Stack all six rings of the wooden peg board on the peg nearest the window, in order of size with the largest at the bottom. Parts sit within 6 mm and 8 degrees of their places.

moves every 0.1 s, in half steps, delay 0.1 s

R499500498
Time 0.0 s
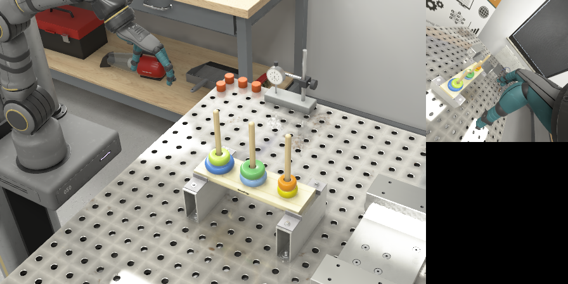C539 R457672529500600500586500449081t513490603i518589604m503590605e370658571

R499494498
R499480498e500482500
R501462497e502464499
R501446497e502450499
R501440497e504446499
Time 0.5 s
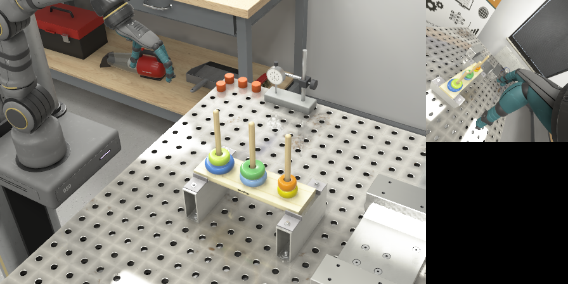C539 R457669529500600500586500449081t513490603i518589604m503590605e370656571

R499444498e502446499
R499456498e496446501
R499474498
hold
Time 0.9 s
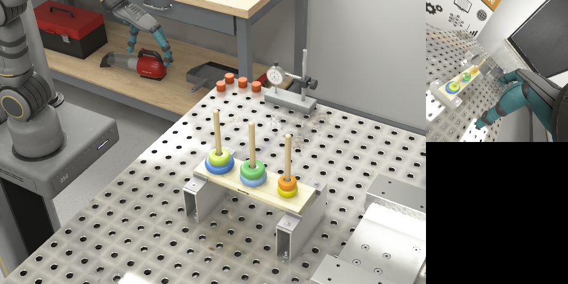C539 R457659529500600500586500449081t513490603i518589604m503590605e370647571

hold
hold
B500501500
B504509500
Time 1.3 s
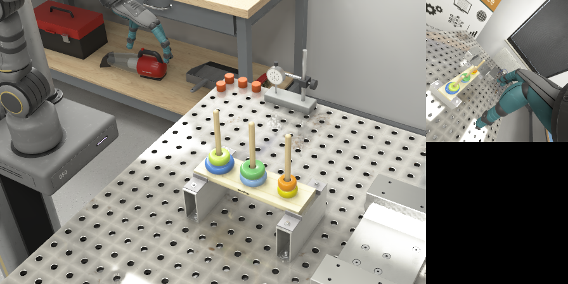C539 R457658529500600500586500449081t513490603i518589604m503590605e370645571

R502500499 B510522500
B515535500
B519544500
B520546500
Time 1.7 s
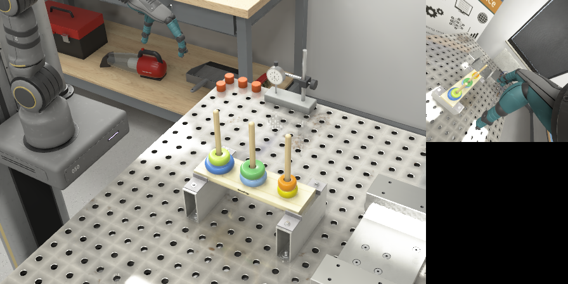C539 R467658536500600500586500449081t513490603i518589604m503590605e378645577

B518540500
B513529500
B506515500
hold
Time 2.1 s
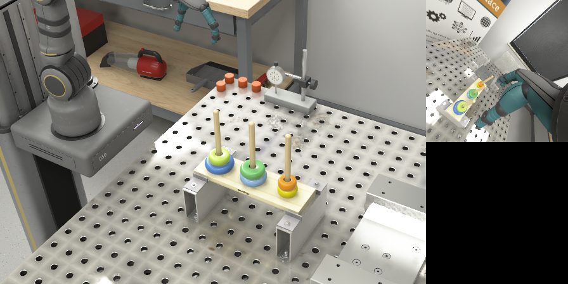C539 R482658546500600500586500449081t513490603i518589604m503590605e393645588

hold
hold
hold
hold
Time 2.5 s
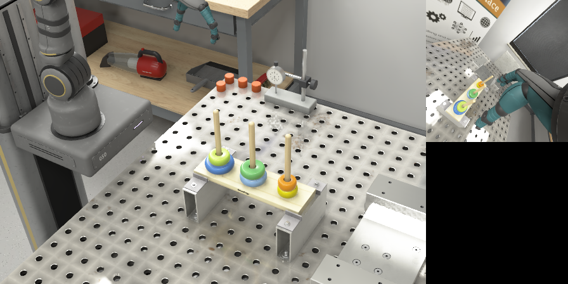C539 R481658546500600500586500449081t513490603i518589604m503590605e393645588

hold
R510506491496498501500t500501501i500499501m500498500
R522516484489496506500t500507501i500493501m500493500
R543532471480492509500t500511501i500488501m500488500
R560546459470490512500t500513501i500489500m500488500
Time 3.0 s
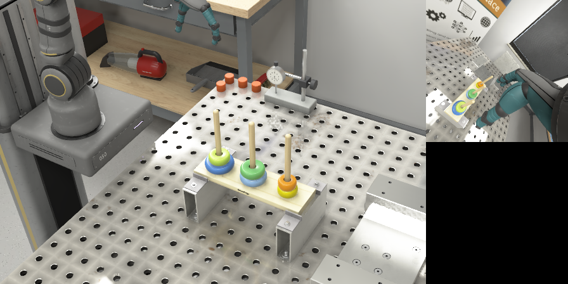C539 R482659545499600498586500449081t513492604i518586605m503587605e395645588

R572554451464488514500t500506500i500494499m500494500
R578558447461486517500t500505500i500500499m500495500
R579560447461484517500t500501500i500501500m500499500
R581562446461484517500t500506500i500497500m500497500
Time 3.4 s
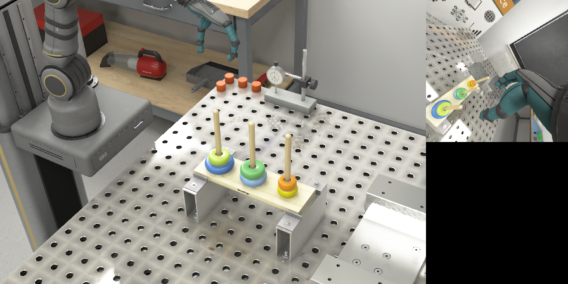C539 R493667537492597479590498456061t513503605i518576606m503577605e404646585

R581564446459484516500t500501500i500498500
R581564446459486516500t500503500i500499500
R581564446459486516500t500499500i500499500
R581564444459486516500
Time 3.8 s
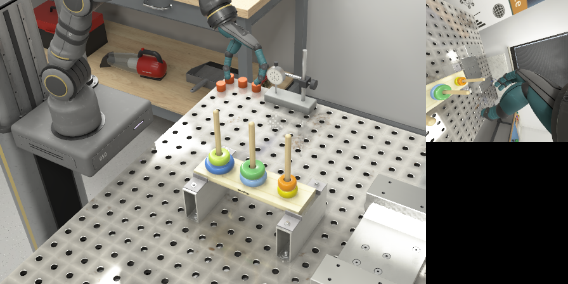C539 R507678528485589456593498464056t513506605i518574606m503574605e416651582

R581564444461486515500i500499500
R579566445466486513500
R569572448476490510500
R557578454
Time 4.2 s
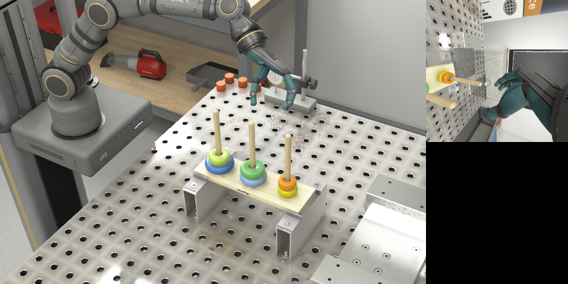C539 R520688518482575436596500472056t513505605i518573606m503574605e430659579

R538570469
R520554483
R506530494
R501514497
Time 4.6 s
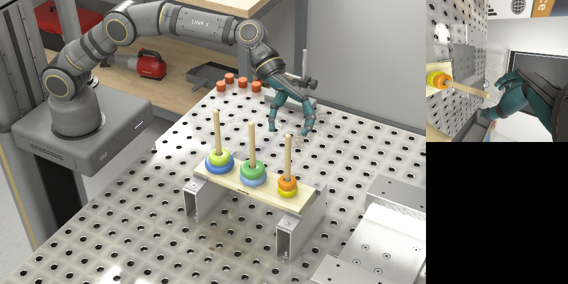C539 R528700512481571432597501474056t513505605i518573606m503574605e438668576

R499504498
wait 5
R499498496
hold
hold
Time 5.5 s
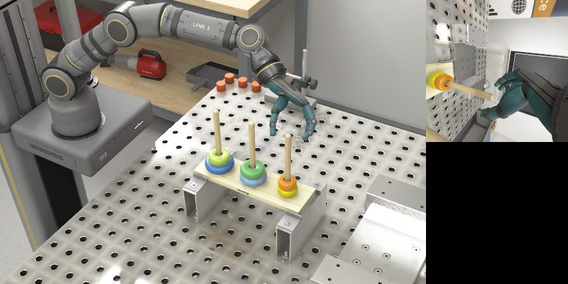C539 R529702512482571432597500474056t513505605i518573606m503574605e438668576

hold
R497514499
R499532498
R499566498
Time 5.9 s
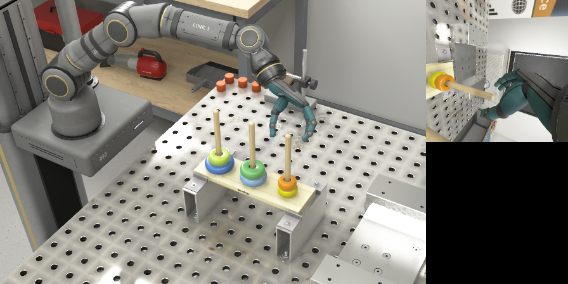C539 R528703511482571432597500474056t513505605i518573606m503574605e438668576

R500598500
R499622498
R497630499
R497626499
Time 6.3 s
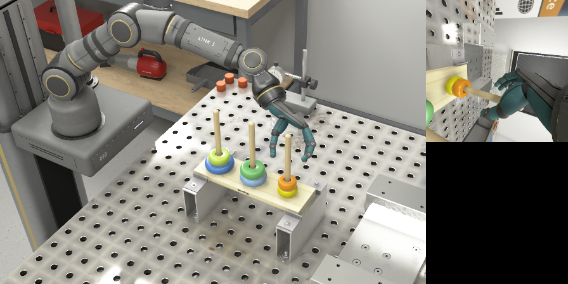C539 R529720511482571432597500474056t513505605i518573606m503574605e440670578

R498614501
R498588501
R500560500
R499532498
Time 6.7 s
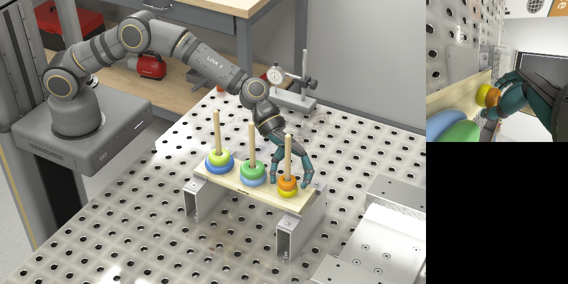C539 R528738511482571432597500474056t513505605i518573606m503574605e444675580

R499514498
hold
hold
Rt500502500i500498500m500497500
Rt500508500i500493500m500492500
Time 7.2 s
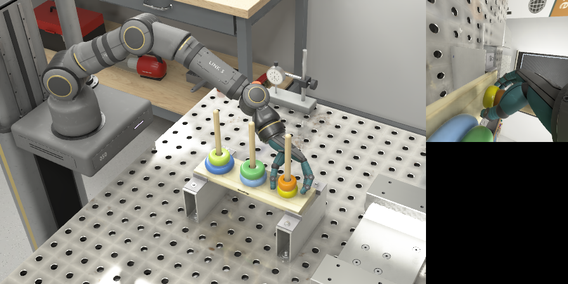C539 R529741511482571432597500474056t513505605i518573606m503574605e446677580

Rt500512500i500489500m500488500
Rt500511500i500489500m500488500
Rt500503500i500491500m500489500
Rt500504499i500498499m500501499
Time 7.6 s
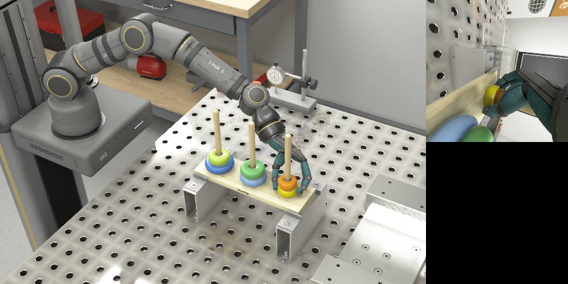C539 R529741511482571432597500474042t513511605i517566606m503564606e446677580

Rt501511499i500496499m500501499
Rt501517498i500495499m500501499
R499496498t501515498m500498499
R499484498t501515498i500490499m500494499
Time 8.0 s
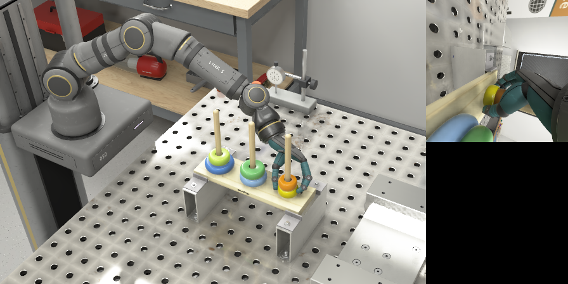C539 R528741511482571432597500474041t513512605i518567605m503566605e446677580

R499466498
R499438498t500514498
R497414499t500512498i499491499m500496499
R497396499t500510499i499493499m501497499
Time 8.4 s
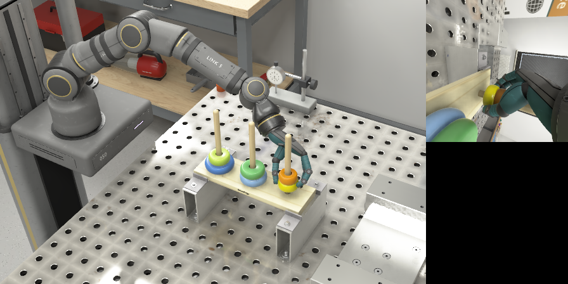C539 R529735511482571432597500474041t513512605i518566606m503564605e444675580

R497388499
R499384498
R499386498t500511498
R499386498t501513498i500492499m500496499
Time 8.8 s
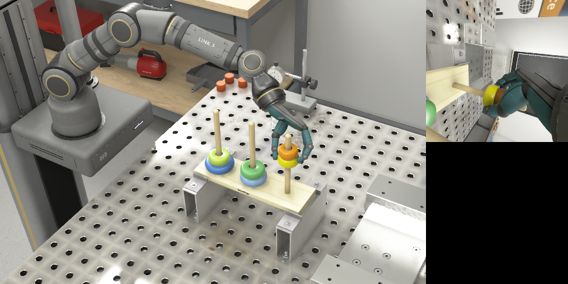C539 R528716511482571432597500474041t513512605i517566605m504565605e440670578

R498388501t501515498i500491499
R499396511i500490499m500495499
R502410525
R506438557
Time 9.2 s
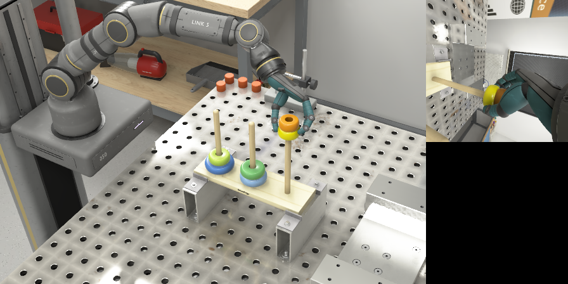C539 R528697512482571432597500475041t513512605i518566606m504565605e438668576

R509464587t501510499i499493499m500497500
R512492614
R510514623
R510546615m500497499
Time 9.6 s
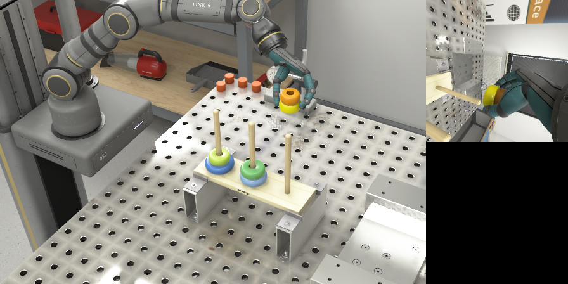C539 R530692527482571432597500475041t513512605i518566605m503565606e437666581

R509574598t501512498i500492499m500496499
R507604567t501514498i500491499
R503622541t501515498i500490499
R499632517
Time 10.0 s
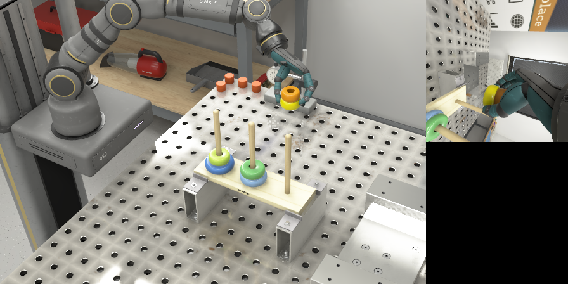C539 R532705543482571431597500474041t513512605i518566605m503564605e437664590

R498638507
R498638501t501513498i499491499
R499638498t500510499i499493499m500497499
R499638498
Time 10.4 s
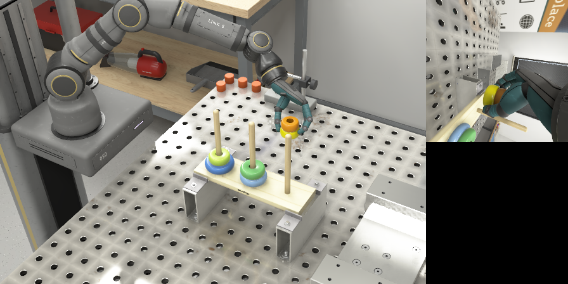C539 R532728545482571432597500474041t513512605i518566606m503564605e440668593

R497638499
R497638499
R497634499t501512498i500492499
R499620498t501514498i500491499m501496500
